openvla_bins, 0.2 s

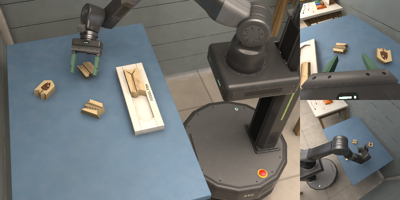R -252 -108 1415, -13 99 -10, -99 -12 10, 76. Base. Camera 1112, 1 -64 -77

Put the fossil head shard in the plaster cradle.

92 125 132 128 140 143 177 128 128 128
